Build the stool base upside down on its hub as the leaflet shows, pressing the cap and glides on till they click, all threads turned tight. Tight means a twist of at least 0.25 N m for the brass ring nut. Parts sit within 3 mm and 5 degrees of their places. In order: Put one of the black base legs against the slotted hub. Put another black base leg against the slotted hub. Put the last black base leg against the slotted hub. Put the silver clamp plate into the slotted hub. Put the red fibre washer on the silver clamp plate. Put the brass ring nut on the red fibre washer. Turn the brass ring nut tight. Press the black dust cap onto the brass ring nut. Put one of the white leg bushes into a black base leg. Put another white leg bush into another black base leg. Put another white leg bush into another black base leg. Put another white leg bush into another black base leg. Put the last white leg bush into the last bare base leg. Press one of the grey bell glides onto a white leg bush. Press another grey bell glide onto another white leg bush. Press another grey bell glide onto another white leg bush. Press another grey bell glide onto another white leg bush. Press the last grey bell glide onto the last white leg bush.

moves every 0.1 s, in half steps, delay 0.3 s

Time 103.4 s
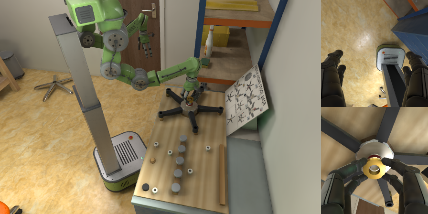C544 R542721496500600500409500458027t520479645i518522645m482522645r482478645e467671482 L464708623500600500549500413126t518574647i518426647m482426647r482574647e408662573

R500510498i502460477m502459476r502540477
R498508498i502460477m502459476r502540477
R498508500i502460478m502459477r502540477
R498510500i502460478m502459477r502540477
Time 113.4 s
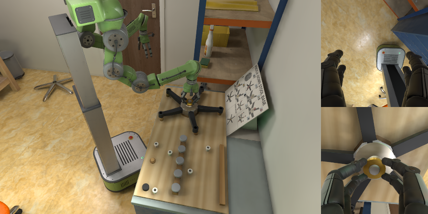C544 R542725496500600500404500527028t519478645i518523645m482522645r482477645e468676482 L464708623500600500549500413126t518574647i518426647m482426647r482574647e408662573

R498498500500614500500
R498498500500614500500
R498498498500614500500
R498498498500612500500
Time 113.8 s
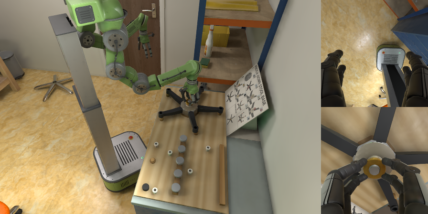C544 R542725496500600500457500590028t519478645i518523645m482522645r482477645e468679482 L464708623500600500549500413126t518574647i518426647m482426647r482574647e408662573

R498498500500612500500
R498498500500612500500
R498498498500614500500
R498498498500614500500
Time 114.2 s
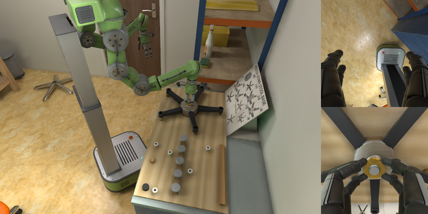C544 R542725496500600500540500592028t519478645i518523645m482522645r482477645e469681482 L464708623500600500549500413126t518574647i518426647m482426647r482574647e408662573

R498498500500612500500
R498498500500612500500
R498498498500614500500
R498498498500614500500
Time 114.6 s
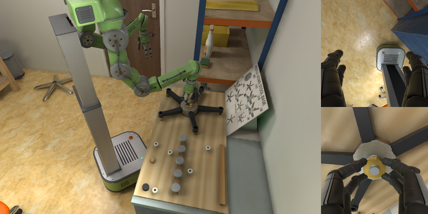C544 R542725496500600500595500530028t519478645i518523645m482522645r482477645e469683482 L464708623500600500549500413126t518574647i518426647m482426647r482574647e408662573

R498498500500604500500
R498498500500566500500
R498498498500524500500
Rt499525489i501461479m501462480r501539479
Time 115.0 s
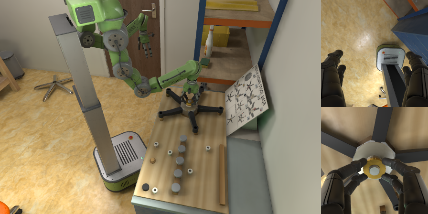C544 R542725496500600500586500450028t519478645i518523645m482522645r482477645e470685482 L464708623500600500549500413126t518574647i518426647m482426647r482574647e408662573

Rt499519493i501469486m501470487r501532486
Rt499515495i501475490m501475490r501526490
Rt500505499i500491498m500491498r500509498
R498500500t500500499i500500501m500500501r500501500
Rt500499500i500501500m500501500r500499500
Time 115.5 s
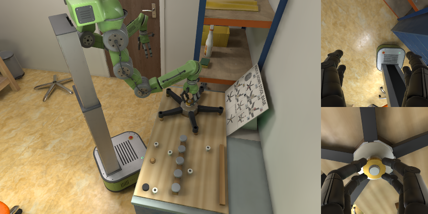C544 R542725496500600500581500441031t519477646i518523646m482523646r482476646e470685482 L464708623500600500549500413126t518574647i518426647m482426647r482574647e408662573

R498498500t500499499i500501499m500501499
Rt500499499i500502499m500502499r500499499
R498498500500492500500t500495500i500505500m500506500r500495500
R498498498500452500500t500493501i500507500m500507500r500493500
R498500498500410500500i500505501m500506501
R498500498502392498500t499497501r500497500
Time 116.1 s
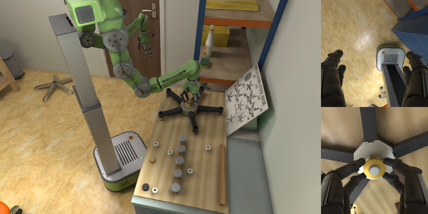C544 R542725496500600500582500443037t519474645i518527646m482527646r482473646e470685482 L464708623500600500549500413126t518574647i518426647m482426647r482574647e408662573

R498498498500388498500m500501501
R498498500500386500500
R500500500500386500500
R498500498500388500500
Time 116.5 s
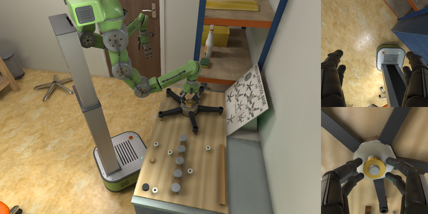C544 R542725496501600500599499514048t518468646i518532647m482532647r482468646e469684482 L464708623500600500549500413126t518574647i518426647m482426647r482574647e408662573

R498498498500388500500
R498500498498388500500
R498498500500386500500
R498498500500386500500
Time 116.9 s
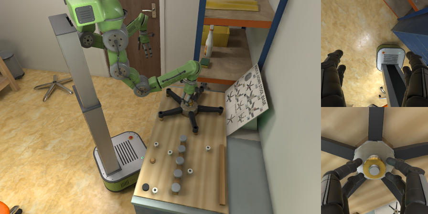C544 R542725496500600500554500584048t518468646i518532647m482532647r482468646e469682482 L464708623500600500549500413126t518574647i518426647m482426647r482574647e408662573

R500498498500388498500
R498500498500388498500
R498498500500386500500
R498500500498386500500
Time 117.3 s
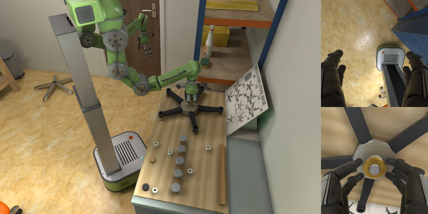C544 R542725496500600500472500596048t518468646i518532647m482532647r482468646e468680482 L464708623500600500549500413126t518574647i518426647m482426647r482574647e408662573

R498498500500386498500
R496498499500388500500
R498498498500388500500
R498500500500388500500
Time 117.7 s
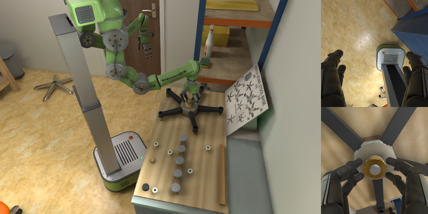C544 R542725496500600500409500541048t518468646i518532647m482532647r482468646e468678482 L464708623500600500549500413126t518574647i518426647m482426647r482574647e408662573

R500498500500386498500
R498498498500386498500
R498498498500388500500
R498500498500388500500
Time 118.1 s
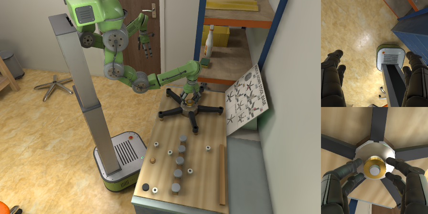C544 R542725496500600500409500458048t518468646i518532647m482532647r482468646e467675482 L464708623500600500549500413126t518574647i518426647m482426647r482574647e408662573

R498498498500388498500
R498498500500386500500
R498500500500386500500
R498500498500388500500
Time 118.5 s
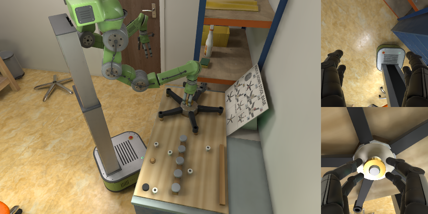C544 R542725496500600500471500404048t518468646i518532647m482532647r482468646e467673482 L464708623500600500549500413126t518574647i518426647m482426647r482574647e408662573

R498498498500396500500
R498498500500434498500
hold
hold
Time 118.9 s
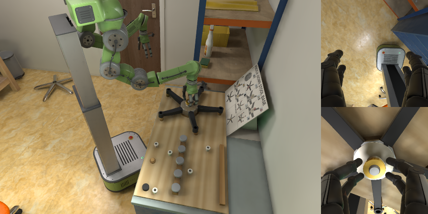C544 R542725496500600500552500414048t518468646i518532647m482532647r482468646e467670482 L464708623500600500549500413126t518574647i518426647m482426647r482574647e408662573

R500498498
Rt500502501i500497500m500497500r500502501
Rt500508501i500492500m500491500r500508501
R498496500t500512500i500488500m500487500r500512500
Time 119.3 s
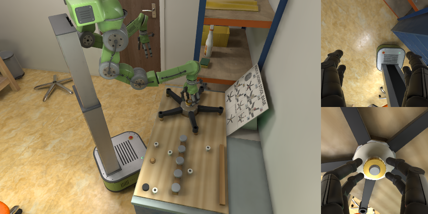C544 R542725496501600500560500420048t518468646i518532647m482532647r482468646e466670482 L464708623500600500549500413126t518574647i518426647m482426647r482574647e408662573

Rt500503500i500498500m500497500r500502500
R498500498t500509497i500486496m500485495r500514496
R498500498t500522491i500470486m500468485r500531486
Rt500533483i500456474m500455473r500545474
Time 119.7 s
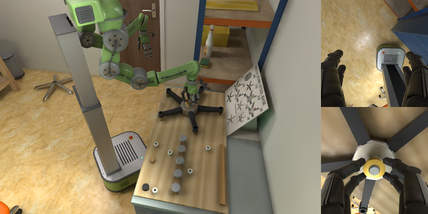C544 R542725496501600500560500420034t518475647i518525647m482525648r482474647e466669482 L464708623500600500549500413126t518574647i518426647m482426647r482574647e408662573

Ri500458476m500457475r500543476
R498496500500506500500t500530485i500459477
R498496500500546500500t499529486r500541477
R498496500500590500500
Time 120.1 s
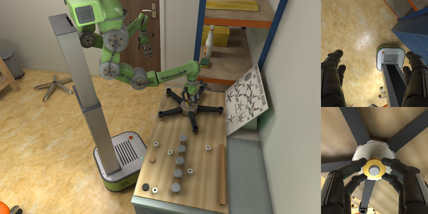C544 R542726496500600500560500420027t519478645i518522645m482522645r482477645e466670482 L464708623500600500549500413126t518574647i518426647m482426647r482574647e408662573

R498496500500610500500
R498496500500612500500
R498496500502612500500
R498496500500614500500
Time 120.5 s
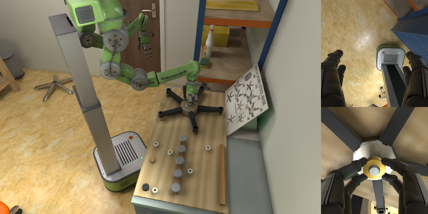C544 R542726496500600500508500400026t520479645i518522645m482522645r482477645e467672482 L464708623500600500549500413126t518574647i518426647m482426647r482574647e408662573

R498496500500614500500
R498496500500614500500
R500496500500614500500
R500496500500612500500
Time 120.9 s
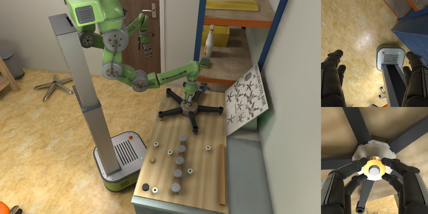C544 R542726496500600500430500428027t520479645i518522645m482522645r482477645e467674482 L464708623500600500549500413126t518574647i518426647m482426647r482574647e408662573

R500496500500612498500
R500496500500614500500
R500496498500614500500
R500496498500614500500
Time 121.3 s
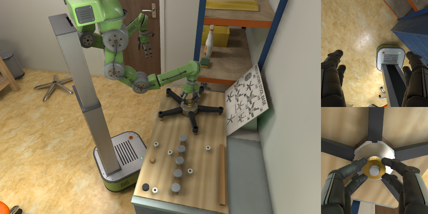C544 R542726496500600500400500506026t520479645i518522645m482522645r482478645e468677482 L464708623500600500549500413126t518574647i518426647m482426647r482574647e408662573

R500496498500612500500
R500496498500612500500i501459477m501458476r501541477
R500496498500614500500i501459477m501458476r501541477
R500496498500614500500i501459477m501458476r501541477
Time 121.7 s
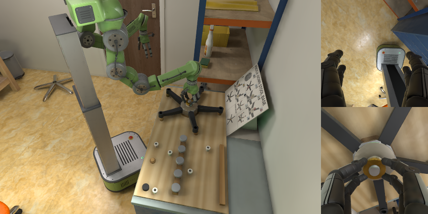C544 R542726496499600500439499579026t520479645i518522645m482522645r482478645e468680482 L464708624500600500549500413126t518574647i518426647m482426647r482574647e408662573

R498496498500614500500i501459477m501458476r501541477
R498496498500614500500t498527487i502459477m502458476r502541477
R498496498500614500500i502459477m502458476r502541477
R498496498500612500500i502459477m502458476r502541477
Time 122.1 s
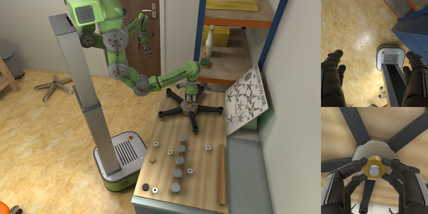C544 R542726496500600501519499598026t520479645i518522645m482522645r482478645e469682482 L464708623500600500549500413126t518574647i518426647m482426647r482574647e408662573

R498496498500612500500i502459477m502458476r502541477
R498496498500614500500i502459477m502458476r502541477
R498496498500614500500i502459477m502458476r502541477
R498496498500614500500i502459477m502458476r502541477
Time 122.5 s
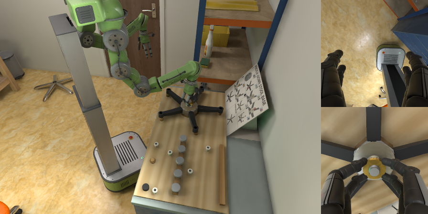C544 R542726496500600500587500550027t520479645i518522645m482522645r482478645e469684482 L464708623500600500549500413126t518574647i518426647m482426647r482574647e408662573

R498496498500614500500i502459477m502458476r502541477
R498496498500606500500i502459477m502458476r502541477
R498496498500566500500i502459477m502458476r502541477
R498496498500524500500i502459477m502458476r502541477
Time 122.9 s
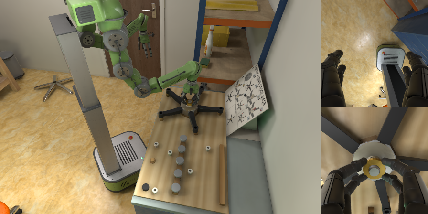C544 R542726496500600500594500467027t520479645i518521645m482522645r482477645e469685482 L464708623500600500549500413126t518574647i518426647m482426647r482574647e408662573

Ri502459477m502458476r502541477
Ri502459477m502458476r502541477
Rt499521491i502468485m502467484r502533485
R498498500t499508497i501488496m501488496r501512496
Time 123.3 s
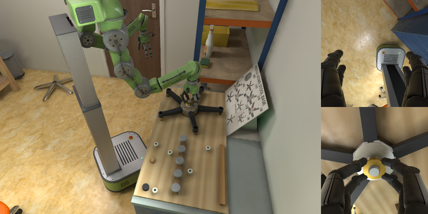C544 R542726496500600500581500441027t520479645i518521645m482522645r482477645e469685482 L464708623500600500549500413126t518574647i518426647m482426647r482574647e408662573

Rt500499500i500500501m500500501r500500501
Rt500499500i500501500m500501500r500499500
R498498498t500499500i500501500m500501500r500499500
R498496498t500499499i500501499m500501499r500499499
R498496500500492500500t499495500i500506500m500506500r500495500
R498498500500452500500t499493500i500508500m500508500r500494500
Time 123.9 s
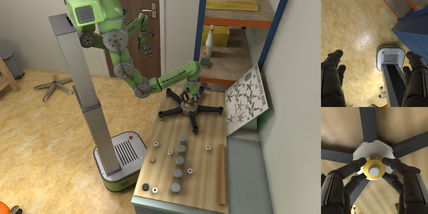C544 R542726496500600500581500441032t520476646i518524646m482524646r482475646e470685482 L464708623500600500549500413126t518574647i518426647m482426647r482574647e408662573

R496500499500410500500t499492501i500507501m500508500r500493500
R496500499500390500500t499496501i500504501m500504500r500497500
R498500498500386500500i500501501m500501501
R500498500500386500500
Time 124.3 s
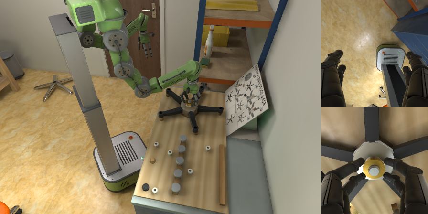C544 R542726496500600500593500462044t519470645i518530646m482530646r482470646e469685482 L464708623500600500549500413126t518574647i518426647m482426647r482574647e408662573

R498498500500388500500
R498498500500388500500m500499500
R498498498500386500500r500500501
R498498498500388500500
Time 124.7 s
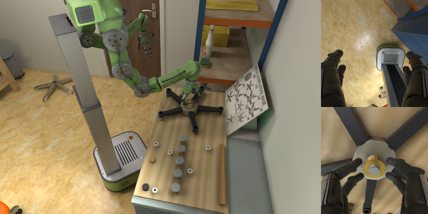C544 R542726496500600500589500545049t518468646i518532647m482533647r482468646e469684482 L464708623500600500549500413126t518574647i518426647m482426647r482574647e408662573

R498500498500388500500
R500498500500388500500
R498498500500386500500
R498498500500386498500
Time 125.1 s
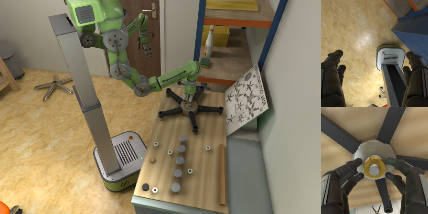C544 R542726496500600500525500597048t518468646i518532647m482532647r482467647e469682482 L464708623500600500549500413126t518574647i518426647m482426647r482574647e408662573

R498500500500388498500
R498498498500388500500
R498498498500388500500
R500498498500386500500
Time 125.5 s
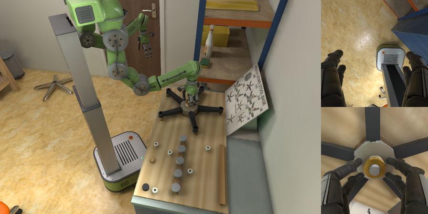C544 R542726496500600500443500582048t518468646i518532647m482532647r482468647e468680482 L464708623500600500549500413126t518574647i518426647m482426647r482574647e408662573

R498500500500388500500
R498498500500386498500
R498498500500386498500
R498498498500388498500
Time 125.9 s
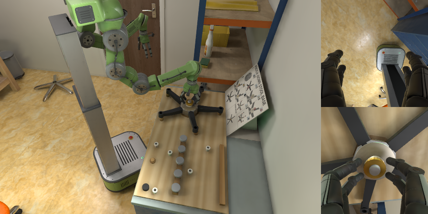C544 R542726496499600500401499511048t518468646i518532647m482532647r482468647e468678482 L464708623500600500549500413126t518574647i518426647m482426647r482574647e408662573

R498498498500388500500
R498498498500386500500
R498500500500388500500
R498500498500388500500
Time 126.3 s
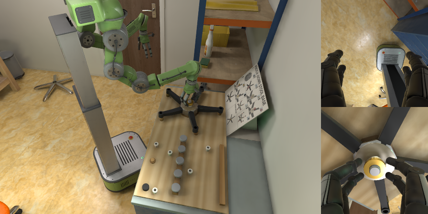C544 R542726496500600500427500432048t518468646i518532647m482532647r482468647e467675482 L464708623500600500549500413126t518574647i518426647m482426647r482574647e408662573

R498498500500386500500
R498498498500386498500
R498498498500394498500
R498498498500434500500e500482500 Le500502500
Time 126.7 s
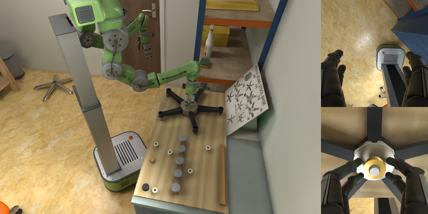C544 R542726496500600500503500400048t518468646i518532647m482532647r482468647e467672482 L464708623500600500549500413126t518574647i518426647m482426647r482574647e408662573

R500498500
hold
hold
Rt500502500i500497500m500497500r500503500
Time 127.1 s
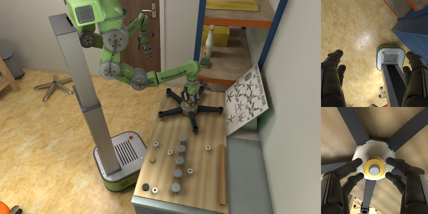C544 R542725496500600500560500420048t518468646i518532647m482532647r482468647e467669482 L464708623500600500549500413126t518574647i518426647m482426647r482574647e408662573

R498496498t500508500i500491500m500491500r500509500
Rt500511500i500488500m500488500r500513500
R498500500i500493500m500493500r500508500
R498500500t500508498i500487496m500487496r500514496
